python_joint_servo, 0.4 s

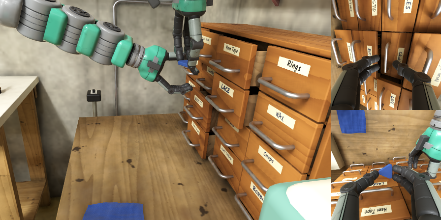R joints -16 13 4 5 -6 37 -46, 695 -107 305, 14 2 -99, 57 81 9, 29, tips 0 -24 145, 12 22 146, -12 22 147. L joints -34 8 27 22 24 1 101, 811 -33 223, 75 -54 -38, 31 -22 93, 28, tips 0 24 146, 12 -22 147, -12 -22 147. Camera 263 -425 404, 70 61 -38, 67 -74 5
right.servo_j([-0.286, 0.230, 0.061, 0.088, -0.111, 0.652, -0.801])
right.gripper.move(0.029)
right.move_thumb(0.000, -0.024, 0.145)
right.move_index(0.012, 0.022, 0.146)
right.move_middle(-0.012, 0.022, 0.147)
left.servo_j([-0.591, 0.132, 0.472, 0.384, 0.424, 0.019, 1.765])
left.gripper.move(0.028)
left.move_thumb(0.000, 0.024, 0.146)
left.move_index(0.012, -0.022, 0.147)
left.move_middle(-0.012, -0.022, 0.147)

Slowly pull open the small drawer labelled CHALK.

right.gripper.move(0.015)
right.move_thumb(0.000, -0.020, 0.144)
right.move_index(0.012, 0.019, 0.146)
right.move_middle(-0.012, 0.019, 0.146)
left.servo_j([-0.632, 0.145, 0.475, 0.365, 0.433, 0.027, 1.767])
left.gripper.move(0.018)
left.move_thumb(0.000, 0.014, 0.143)
left.move_index(0.012, -0.015, 0.145)
left.move_middle(-0.012, -0.015, 0.145)
